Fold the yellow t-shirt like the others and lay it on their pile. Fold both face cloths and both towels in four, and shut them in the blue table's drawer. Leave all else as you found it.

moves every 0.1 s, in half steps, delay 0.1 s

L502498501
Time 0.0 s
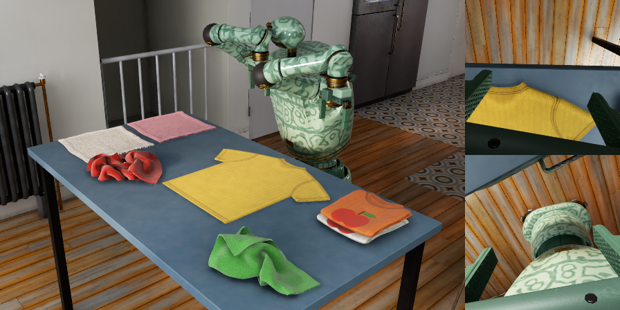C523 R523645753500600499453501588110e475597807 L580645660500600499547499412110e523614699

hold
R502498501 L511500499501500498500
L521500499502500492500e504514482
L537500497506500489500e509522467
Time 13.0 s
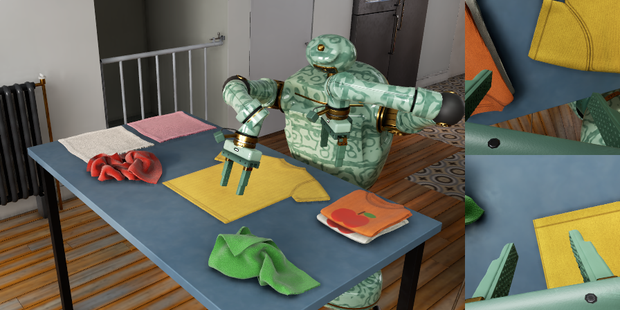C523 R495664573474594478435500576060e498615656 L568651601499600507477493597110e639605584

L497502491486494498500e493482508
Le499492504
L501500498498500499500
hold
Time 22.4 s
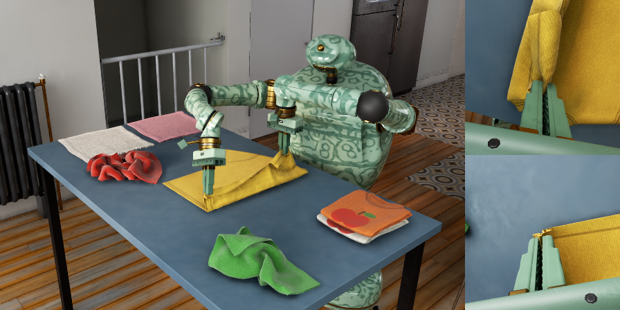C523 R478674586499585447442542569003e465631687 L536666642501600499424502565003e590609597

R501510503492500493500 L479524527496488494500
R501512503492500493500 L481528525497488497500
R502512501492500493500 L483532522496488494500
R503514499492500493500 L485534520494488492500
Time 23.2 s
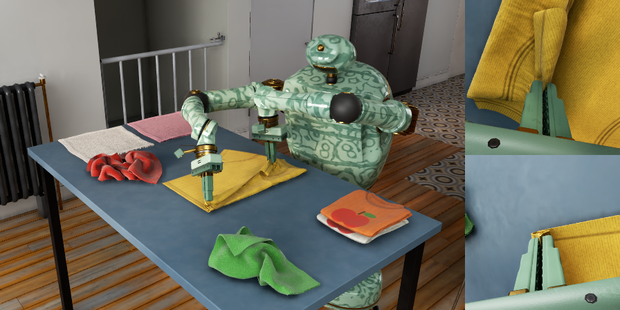C523 R478680586507578438447556564003e462639691 L529679651513599492416515551003e575615609

R503506499 L501510503
R502502501 L501504503
L499500502500498500500
L500498500
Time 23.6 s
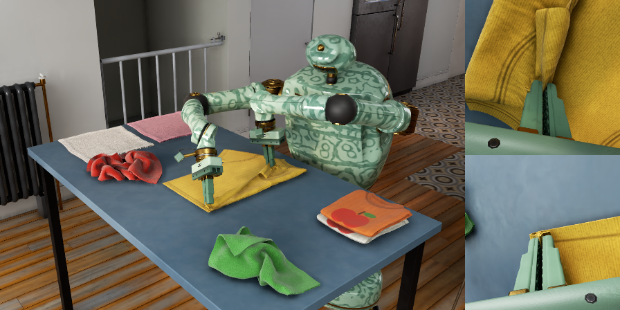C523 R478681585508577437447557563003e462640692 L528682652515599491415517549003e574616610

hold
L502498501
hold
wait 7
R499496502503500503519 L499498504501500503527
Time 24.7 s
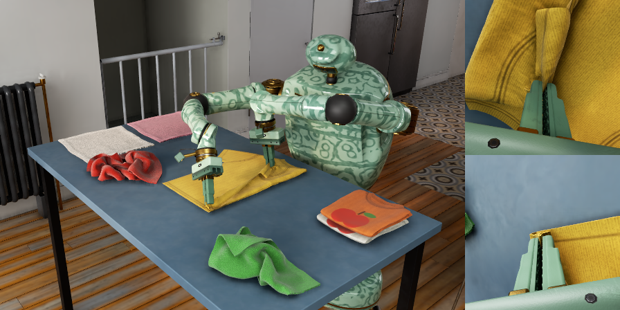C523 R479681585508577437447557563003e462640692 L528682651515599491414517549003e574616610

R496492505506500506500 L494496504
R496492505508500507500 L494496504501500503500
R496494505508500507500 L494496506503500505500
R499494502
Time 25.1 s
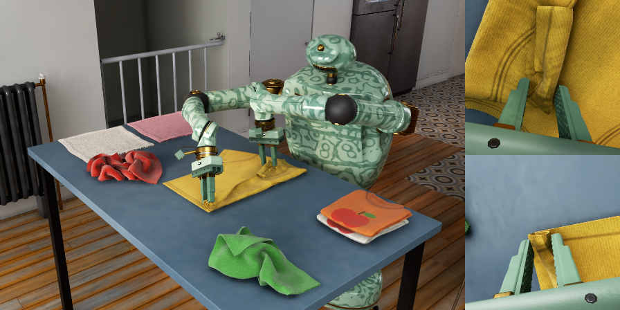C523 R477680586505581441445551566022e463637690 L527681652512599493414514549030e574616610

hold
R501498503502500501500
hold
hold
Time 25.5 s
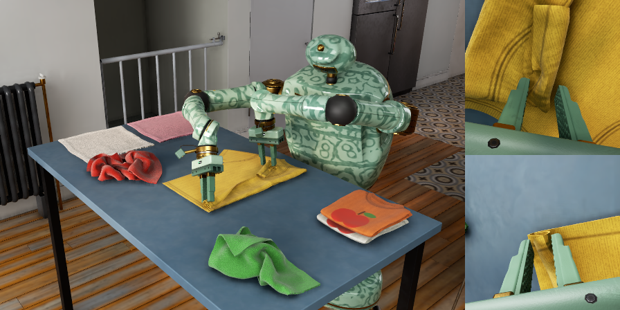C523 R478680586504582442444550566022e463636690 L527681652512599493414513549030e574616609

R493500508505500504500 L493498508
R486500518510500509500 L482498515
R478498529516500516500 L472498521
R472500533522500517500 L465496522499500497500
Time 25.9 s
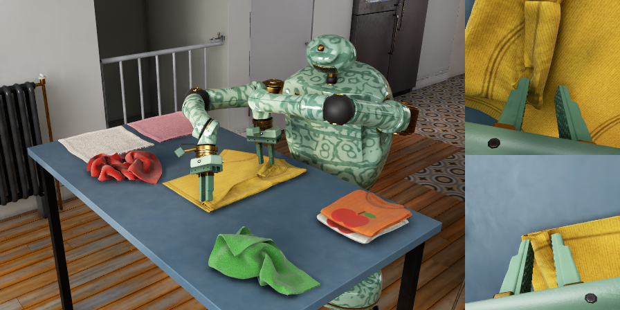C523 R475680590499585448441541570022e463634690 L523681655512599493414514549030e572617613

R473494531520500517500 L460490519496502494500e469506549
R476490528515500513500 L464488514496502494500e468548534
R486490518508500507500 L480492508e479552512
L496498501500498500500e494530498
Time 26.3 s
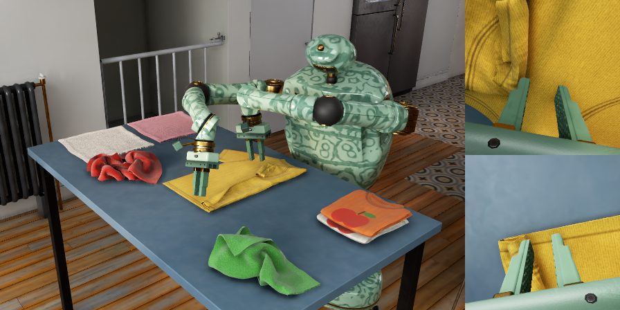C523 R470679595491590458438528573022e464629690 L516679658516598491415518550030e566623620

Le498506499
L502498501
hold
R501496503500500500523 L502496501500500500510
